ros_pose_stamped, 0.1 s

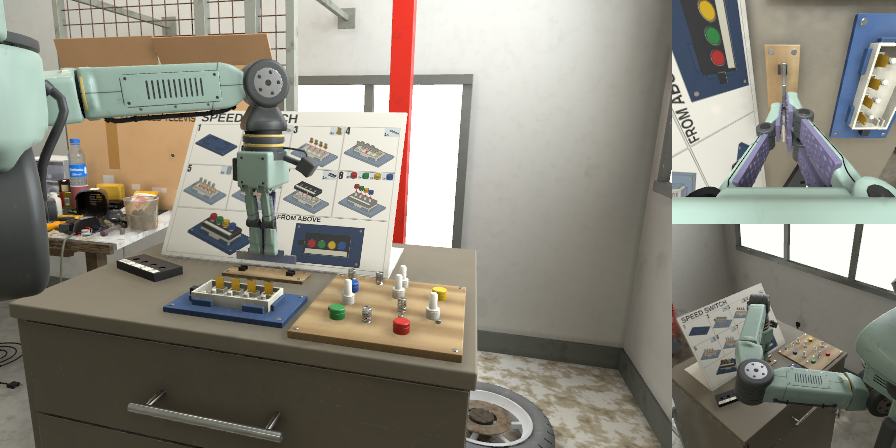R 701 86 47, 0 0 -100, -98 -17 0, 3. Base. Camera 81 -338 246, 88 42 -22, 44 -90 1
pose: {position: {x: 0.7007, y: 0.0863, z: 0.0469}, orientation: {x: -0.766, y: 0.643, z: 0.000, w: 0.000}}
gripper: {position: 0.0032}
base: {forward: 0.0000, left: 0.0000, turn_left: 0.000}

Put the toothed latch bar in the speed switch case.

pose: {position: {x: 0.6811, y: 0.0802, z: 0.0645}, orientation: {x: -0.766, y: 0.643, z: 0.013, w: -0.011}}
gripper: {position: 0.0000}
base: {forward: -0.0001, left: 0.0000, turn_left: 0.000}
